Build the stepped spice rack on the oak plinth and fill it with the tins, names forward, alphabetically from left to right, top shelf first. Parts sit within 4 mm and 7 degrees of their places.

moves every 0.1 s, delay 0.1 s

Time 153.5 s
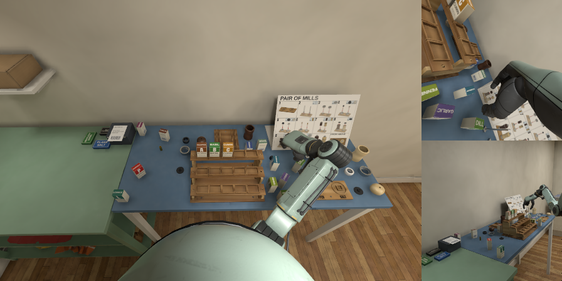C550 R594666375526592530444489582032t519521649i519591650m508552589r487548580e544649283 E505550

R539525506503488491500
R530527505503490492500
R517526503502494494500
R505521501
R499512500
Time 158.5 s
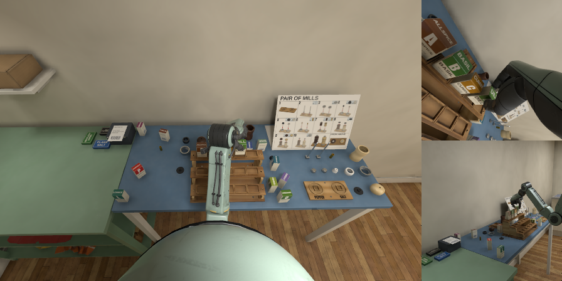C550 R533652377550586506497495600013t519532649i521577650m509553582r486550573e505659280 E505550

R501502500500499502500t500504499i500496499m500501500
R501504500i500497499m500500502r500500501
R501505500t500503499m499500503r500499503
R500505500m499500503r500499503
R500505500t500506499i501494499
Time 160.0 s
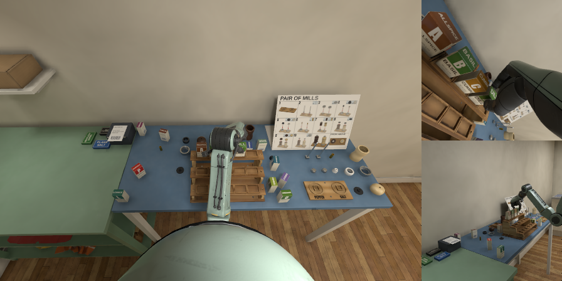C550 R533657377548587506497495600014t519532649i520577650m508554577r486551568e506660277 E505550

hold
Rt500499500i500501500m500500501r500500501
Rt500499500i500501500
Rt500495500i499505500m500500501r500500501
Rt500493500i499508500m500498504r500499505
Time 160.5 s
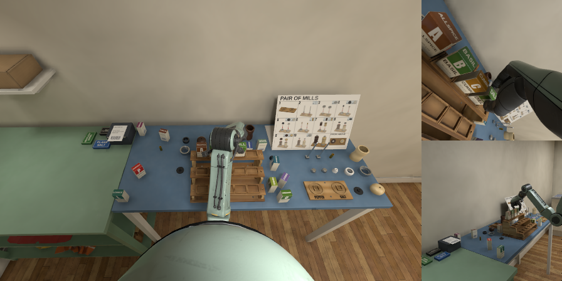C550 R533657377548587506497495600018t519530649i520580650m508553579r486550570e506660277 E505550

Rt500491500i499510500m500497505r500499506
Rm500500508r500499506
Rt501497500m500502507r500499505
hold
hold
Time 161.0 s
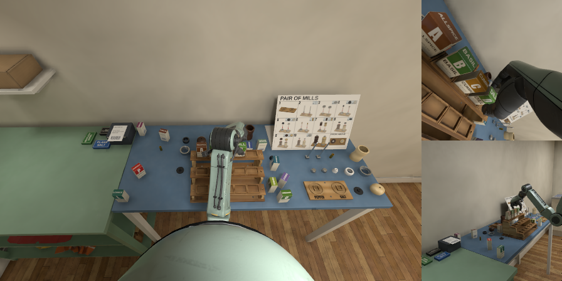C550 R533657377548587506497495600031t520521649i519591650m508552588r487548579e506660277 E505550

Rm500500501r500500501
Rm500500501
R500499500
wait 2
R500499500
R500498500
R500492500
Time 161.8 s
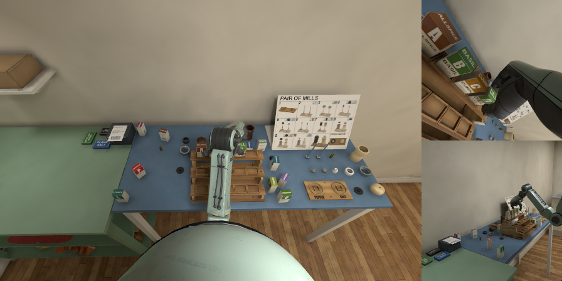C550 R533656377548587506497495600031t520521649i519591650m508552589r487548580e506660278 E505550

R500481500
R501477499501503502500
R504482498502507504500
R508489496502511505500
R510493495503515506500
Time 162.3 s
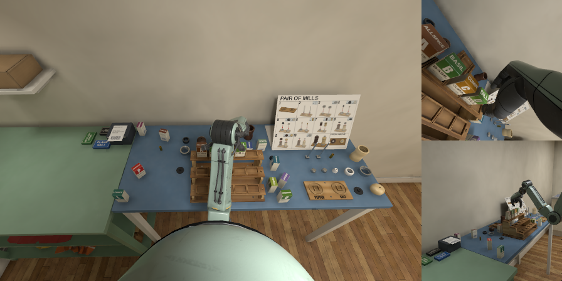C550 R534647377545589505504493600031t520521649i519591650m508552589r487548580e507658284 E505550

R511495494505516507500
R512497493505516507500
R513499492505516507500
R515501491506516506500
R516503490506516505500
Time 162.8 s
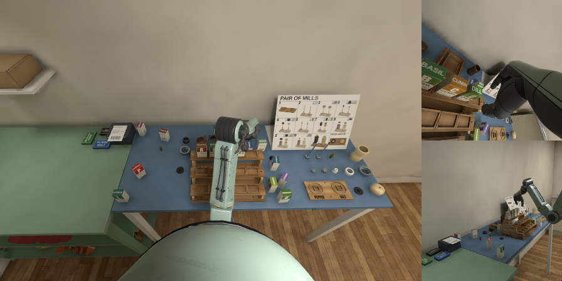C550 R541646373533594501535486593031t520521649i519591650m508552589r487548580e508658284 E505550

R517505489506516505500
R518507488506515505500
R519509486507515505500
R519510486507516505500
R519512486507516504500
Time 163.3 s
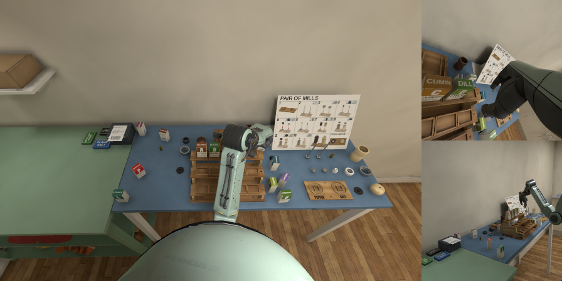C550 R550650366523597505563481575031t520521649i519591650m508552589r487548580e510660277 E505550

R519515486507516504500
R519517485507516504500
R519518484507516504500
R519519485507516504500
R517520486507515504500
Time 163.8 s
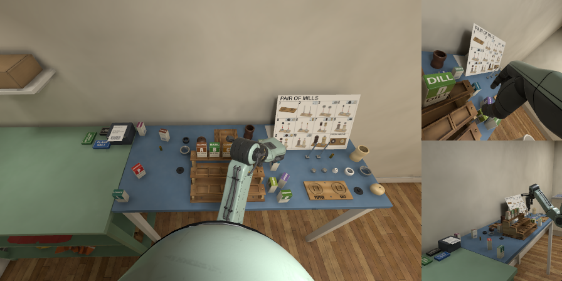C550 R561659358517598512585479549031t520521649i519591650m508552589r487548580e509663267 E505550

R516521486508515503500
R515521487508516503500
R513521488508516502500
R511523489508516502500
R510525490507515502500
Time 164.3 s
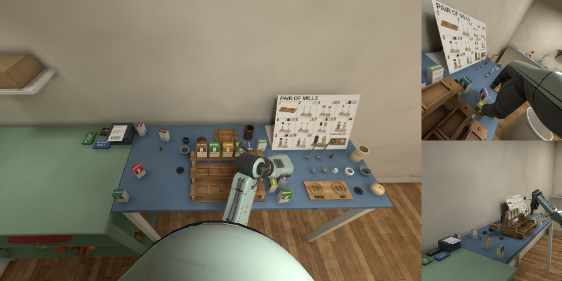C550 R569671352516596522596480518031t520521649i519591650m508552589r487548580e507665257 E505550

R508525493505511501500
R504522497503505500500
R501516498
R500507499
R500501500
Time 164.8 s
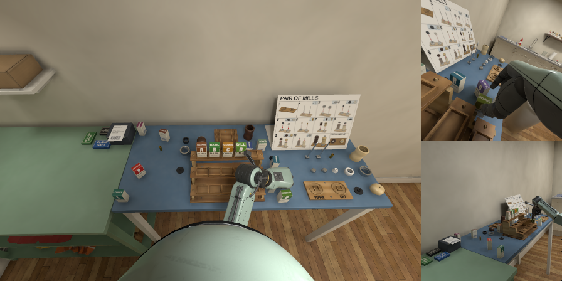C550 R572682349517595527598481504031t520521649i519591650m508552589r487548580e506665253 E505550

hold
hold
R500506501t500504500i500494500
R500513501t500507500i501491500
R499515500t500510500i501489500
R499513500t500511500
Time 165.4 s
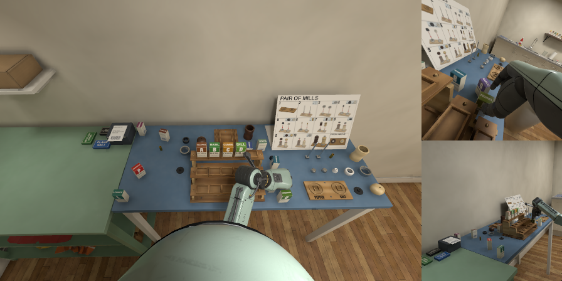C550 R572685350517595527598481504026t520524649i520586651m508552589r487548580e505665252 E505550

R500510499t500502500i501495499
R500506499t500512497i502484496m500500498r500500498
R500503500t501519494i503477493m500500496r500500496
Rt501521494i503478493
Rt502520494m500500496r500500496
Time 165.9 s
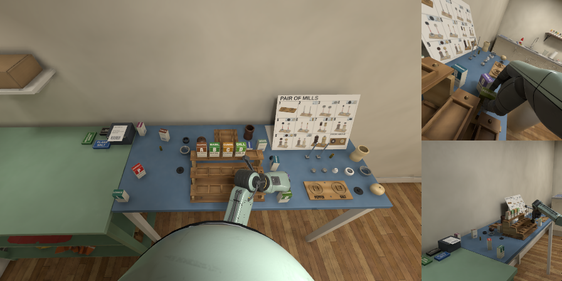C550 R572689350518595527598481504013t520533648i521576650m508552586r487549577e505665251 E505550

Rt501518495i503481494m500500496r500500497
Rt502517495i503482494m500500496r500500497
Rt502515496i503483495m500500496r500501497
R500500500t501515496i502484495m500500496r500501497
R500497500t501514496m500500496r500501497
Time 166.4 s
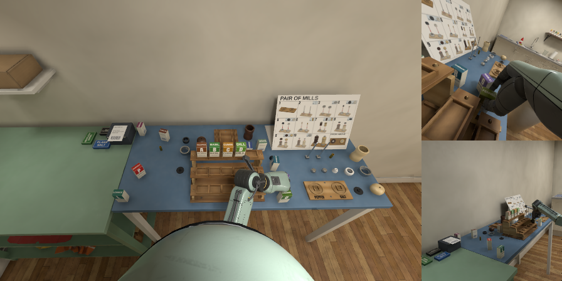C550 R572689349517595527598481504013t520533648i521576650m508553581r487549572e505665251 E505550

R500485500t501515496i502485496m500500497r500501497
R500470501m500501498
R500458501500499500500
R500452501500496500500m500501499r500502499
R499457503500490500500t501514497i502486496
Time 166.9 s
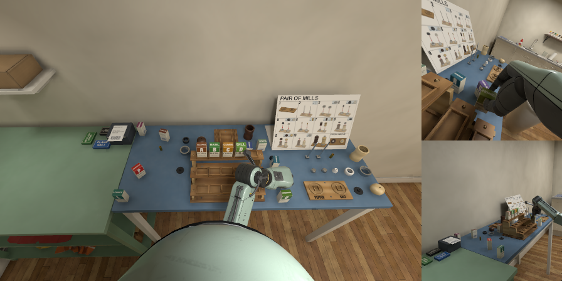C550 R572675350517595527598481506014t520532648i521576650m508553576r486550568e507665256 E505550

R498466505500484500500t502513497i502487496r500501499
R497472506500482500500t502512497
R496476507500482500500i502488497
R495479509500482499500
R495481510501482499500t501514497
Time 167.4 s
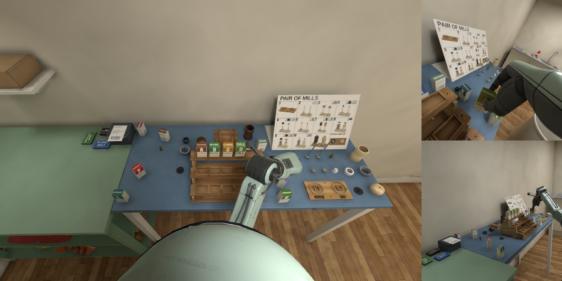C550 R570659353509595531593481532014t520532648i521576650m508554576r486552567e510664260 E505550

R494482510501482500500
R493482511500482500500
R492484512500482500500t501511498i501489497
R491485513501482500500t501510498i501490497
R491487514501482501500t501509498
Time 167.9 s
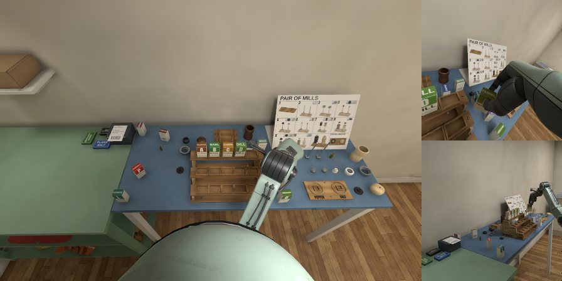C550 R565648359498595532574479564014t520532649i521576650m508554576r486552567e516662267 E505550

R491489514500482501500t501509498i501492498
R490491514500482500500
R489492515500483500500t501510498
R489494515500483501500
R489496514500482501500
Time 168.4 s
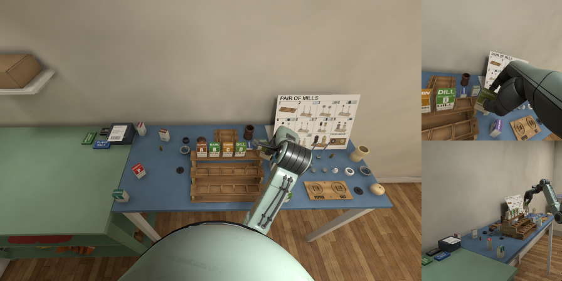C550 R560643366489595530550479584015t520532649i521576650m508554576r486552567e522659274 E505550

R490498513500482501500
R490499513500482501500t502509498
R491501512500482500500
R491504511500482500500i501493498
R492508509500484501500t501509498
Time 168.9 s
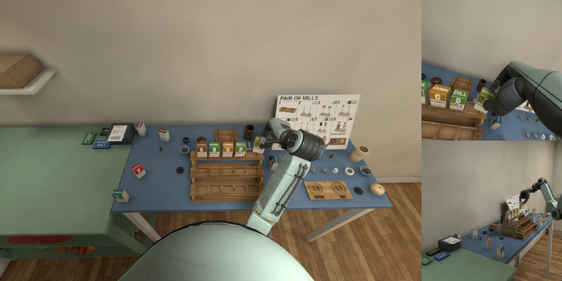C550 R553642374478595523515480597015t520532649i521576650m508554576r486552567e530655282 E505550

R493512508500486501500
R495516505500491500500t501511497i502491497
R498518502t501512497i502489497
R499512500t501513497i502488497
R500503500500500500500t501517496i502484496
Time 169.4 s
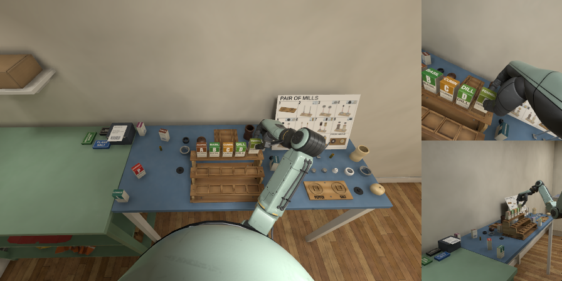C550 R550650377474595518498481598014t520532648i521577650m508554576r486552567e530654282 E505550

R500499500t501517495i502483495
Rt501518495
Rt502515496i502485496
Rt502514497i502486497
R500500500t502512497i502488497
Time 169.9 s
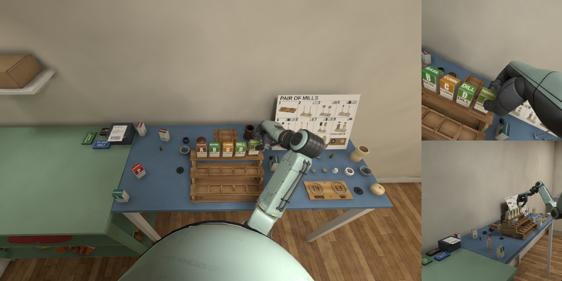C550 R550650377474595518497481598014t520533648i521576650m508554576r486552567e530655282 E505550

R500502500500500501500t502511498i502488497
R500504500500501502500t501509498i501491497
R500505500t501507498i501493498
R500505500t501506499i501495499
R500505500t501507499i501494499m500500501r500499501
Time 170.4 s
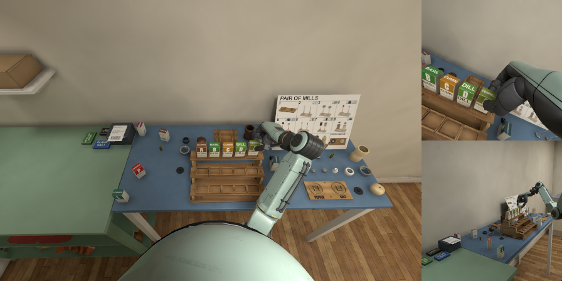C550 R550652377472594518499481598015t520531648i521576650m508554576r486552567e529655281 E505550

R500505500t501511498i501491498
R500505500
R500505500t501509498m500500499r500501500
Rt500507498i501492498
Rt500506499i501493499m500500501
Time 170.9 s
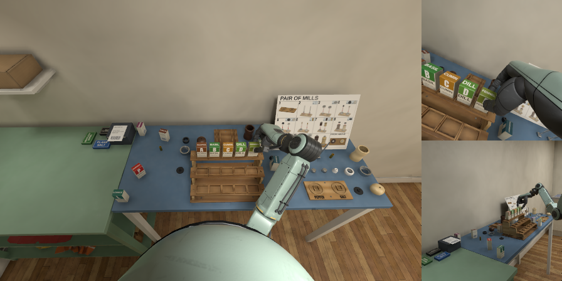C550 R550655377472594518499481598014t520532649i521577650m508554576r486551568e529656280 E505550

Ri501494499r500499501
Rm500500503r500499502
Rt500504499i500495499m500500501
Rt500501500i500498500r500501500
Rt500499500i500501500m500500498r500501498
hold
Rt500499500m500500499r500500499
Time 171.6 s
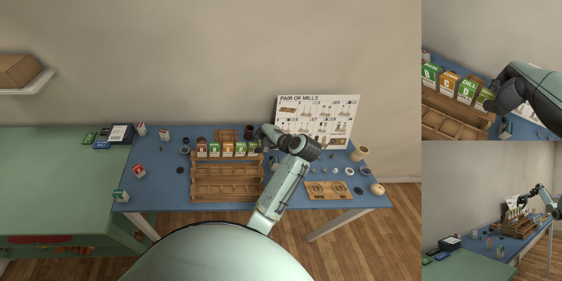C550 R550655377472594518499481598017t520530649i521579651m509554576r487552568e529656280 E505550

Rt500499500i500501500
Rt500497500i499503500
Rt500494500i499508499m500500502r500499503
Rt500491500i499510499m500497505r500499506
Rt500490500i500511499m500498509r500499506
Rt500489500i500510500m500499509r500499506
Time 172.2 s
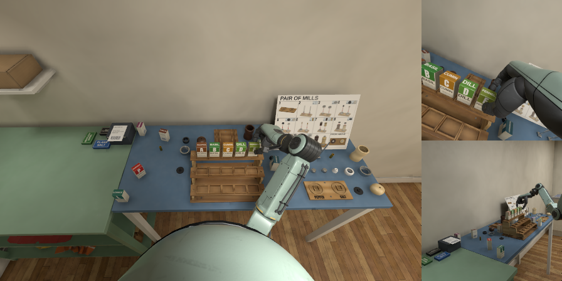C550 R550655377472594518499481598030t520521649i519589650m509551582r487551573e529656280 E505550

Rt500491500i500509500m499501507r500498505
Rt500495500i500505500m499501504r500498505
Rt500499500
Rt500501500
hold
Rm500500501
R500499500
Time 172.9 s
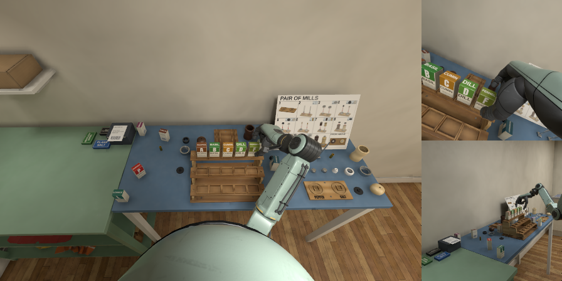C550 R550655377472594518499481598041t520514649i520597650m508552589r487548579e529656280 E505550

hold
R500499500
R500496500
R500484499
R501473499500501499500
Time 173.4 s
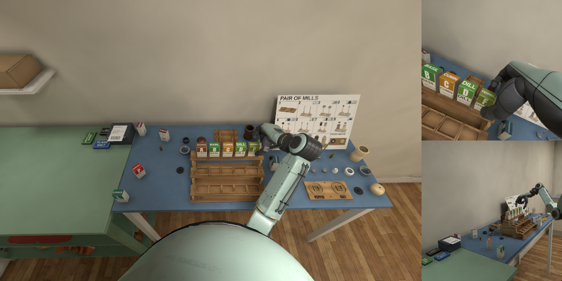C550 R550653377472594518499481598041t520514649i520597650m508552590r487548579e529656281 E505550

R504474497499505495500
R507481494498509492500
R511489492498511489500
R514496491497512488500
R517503489496513487500
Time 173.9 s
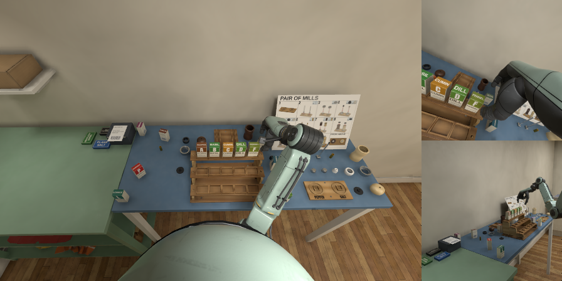C550 R555643374488598519510482598041t520514649i520597650m508552590r487548579e530654284 E505550

R520508488496513487500
R522514487496513487500
R523519487495513487500
R524523487495513487500
R524527487496513487500
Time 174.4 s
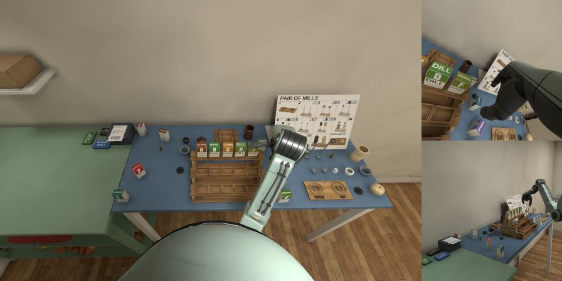C550 R568650367516598511531485594041t520514649i520597650m508552590r487548579e524657280 E505550

R523531487496513487500
R522533488495513487500
R519533490495513487500
R517534492495513487500
R515535493494512487500
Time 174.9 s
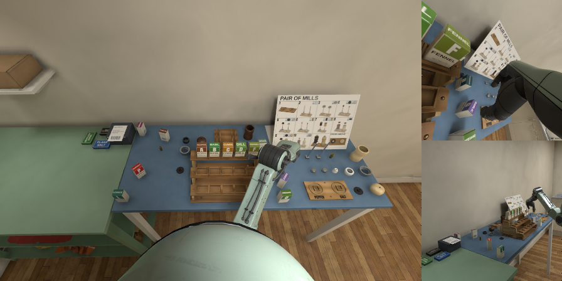C550 R582668360541591494552482584041t520514649i520597650m508552590r487548579e514662268 E505550

R512534495494511489500
R507530497497507493500
R503524499499503496500
R500514499
R499505500
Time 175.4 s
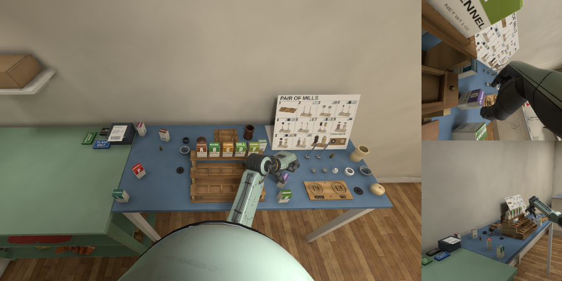C550 R586682358550585483559480578041t520514649i520597650m508552590r487548579e511663265 E505550

hold
hold
R500508500t500503500i500497500
R500516500t500507500i500493500
R500518499t500510500i500490500
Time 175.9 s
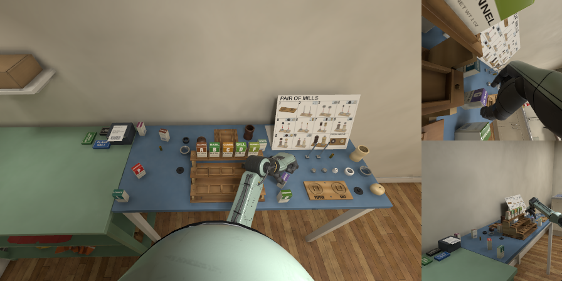C550 R586685358550585483559480578037t520517649i520594650m508552590r487548579e511663264 E505550

R500517500t500511500i500490500
R500513500t500507499i501492499m500500499r500500499
R500507500t501519496i502481496m500500496r500500497
Rt503530491i505469491r500500496
R500501500499500501500t504532491i505468490m500500496
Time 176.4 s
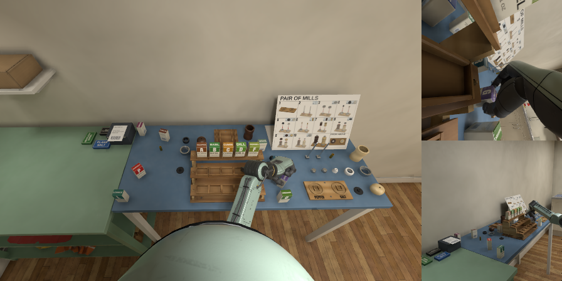C550 R587691358550585484559480578023t519527648i520586650m508552586r487548577e510664263 E505550

R500501500i505468490m500500496r500500497
R500502500500500500500t504529492i504470491r500500497
Rt503526493i503473493m500500496r500500497
Rt503523494i502477494m501500496r500501497
R500501500t503520495i502479495r500501497
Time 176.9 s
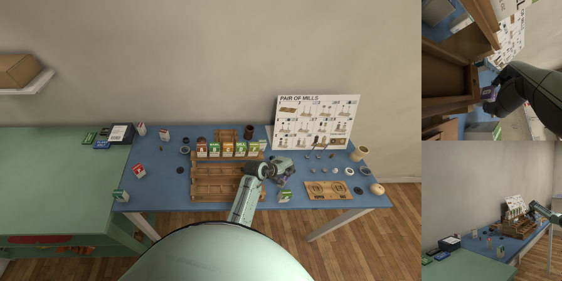C550 R587691358550585483559481578023t519527648i520586650m508552581r487548573e511664263 E505550

R500497500t503517496i502481496m500500496r500501497
R498486499500498500500t503515497i502483497m500501497r500501497
R496474499500495500500t502515497i502484497
R493470498500490500500t501514497i502485497m500502498r500501498
R489471497500485500500t500513497i502487497m500501499r500502499
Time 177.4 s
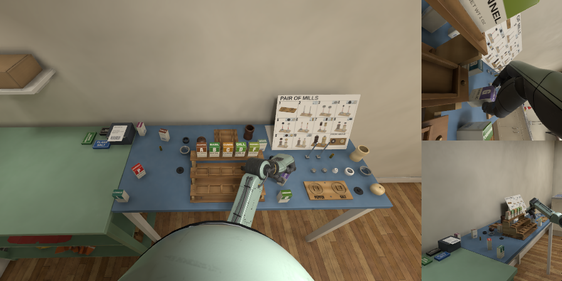C550 R585681357551585487552481583024t521526649i520585650m508554576r487550568e510664262 E505550

R488476496500482500500t500512498i502488498
R487479497500482500500t500511498
R485481497500483501500t500513498
R483481497500482501500i501487497
R482482497500482500500
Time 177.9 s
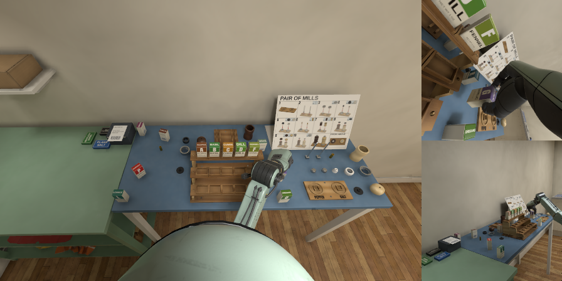C550 R576669356552585505521481596025t520526649i520585650m508554576r487552567e508665256 E505550

R481482497500482500500i501488498
R479483497500482501500
R477484497500483501500
R475485497499483500500
R474485498499482500500t500511498i501489498
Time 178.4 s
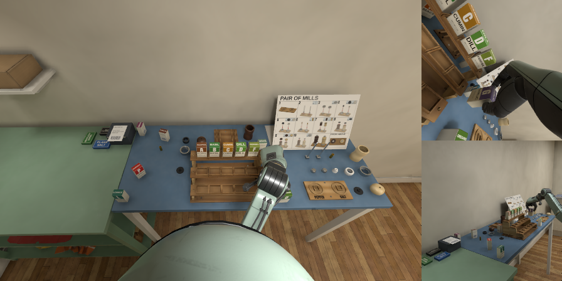C550 R564660355548585523487481597025t520526649i519585650m508554576r487552567e508665254 E505550

R473486498499482501500t500510498i501490498
R472487498500482501500t500509498i501491498
R470488499500482501500
R469489499499482501500t500510498
R469490500499482501500t500514498i502488498
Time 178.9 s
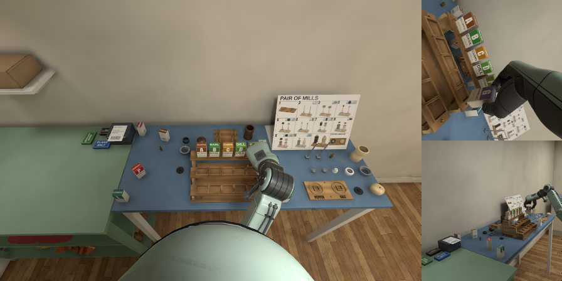C550 R549653355539584536458481589026t520525649i520585650m508554576r487552567e509665254 E505550

R468492500499482501500t500517497i502485497
R468493501500482501500
R467494501500482501500t501516497
R467496501499482502500t501514497i502486497
R467497502499482502500t501513497i502487497
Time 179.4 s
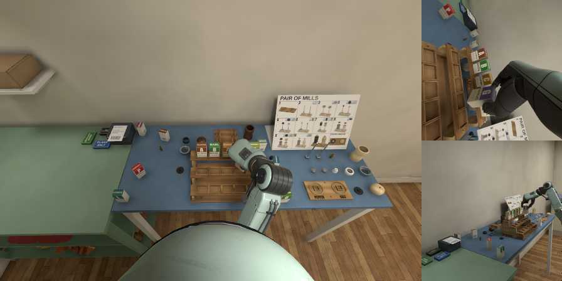C550 R529648355523585548428482567025t520526649i520585650m508554576r487552567e510664258 E505550

R468499503499482501500
R468501503499482501500t501513498i502488498
R469502503500482501500t501515497i502487497
R470503503500482501500t501517497i502485497
R472505504499482501500t501516497
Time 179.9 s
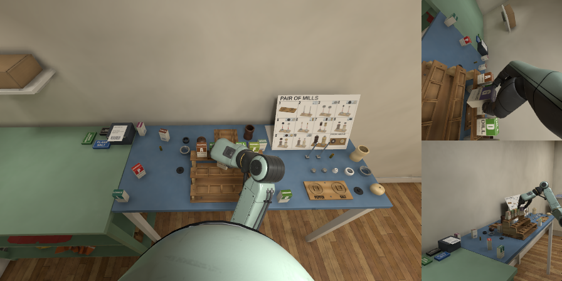C550 R510649356505585553409482538025t520526649i520585650m508554576r487552567e511663263 E505550

R473507504499482501500
R475508504500482501500
R477510504500482501500
R478516504500483501500t501514497i502486497
R480520504500486501500
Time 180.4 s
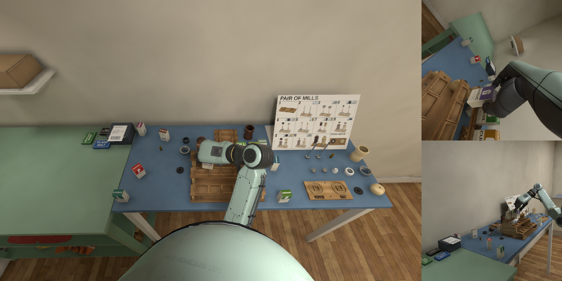C550 R497653358488585552402481509025t520526649i520585650m508554576r487552567e512662268 E505550

R487522503500491500500
R495520501
R499512500
hold
hold
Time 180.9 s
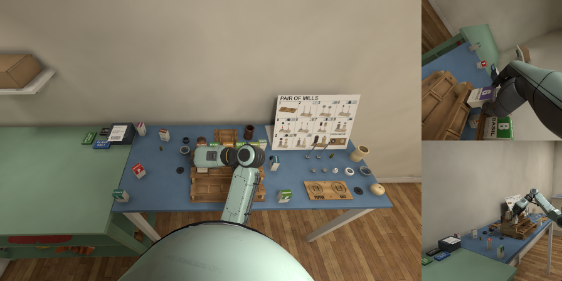C550 R492663359482585550402481498025t520526648i520585650m508554576r487552567e510663267 E505550

hold
R498502499500501498500
R497504498500502497500
R498504498
R499504499
R500505500
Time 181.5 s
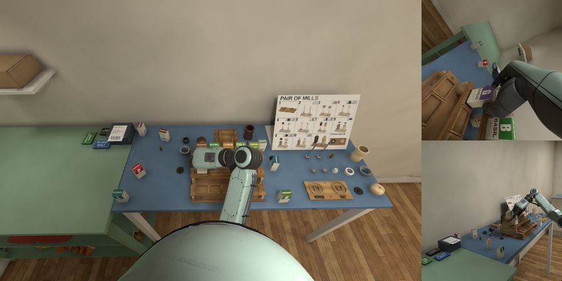C550 R491664359486585550401484500025t520526648i520585650m508554576r487552567e509663265 E505550

R500506501
R500506500
R500505500500500499500
hold
hold
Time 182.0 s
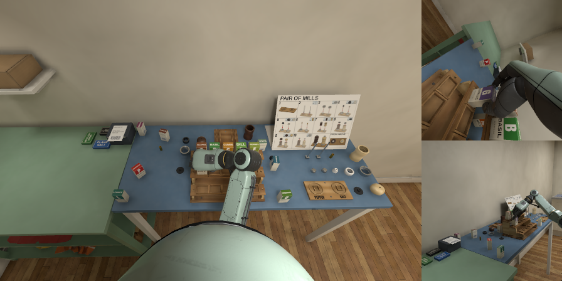C550 R491667359486585551401484500025t520526648i520585650m508554576r487552567e508664264 E505550

Rt500512498i501489498
Rt500504499i500496499
Rt500499500i500501500
hold
Rt500499500
Rt500499500i500501500
Rt500497500i500503500
Rt500497500i500503500
Rt500498500m500499502r500499502
Ri500501500m500499507r500498506
